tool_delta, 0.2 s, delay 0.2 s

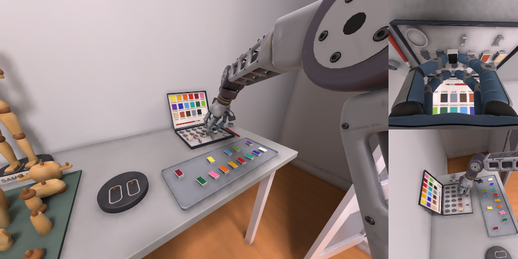R 89 246 599, -22 90 36, -85 0 -52, 15, tips 18 -16 146, 18 15 147, -18 10 145, -18 -12 145. Base. Head 18 24. Camera 303, 0 40 92, 100 0 0

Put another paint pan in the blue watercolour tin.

R477468513502499504485t500505498i500493498m500498500r500502500 B500500500
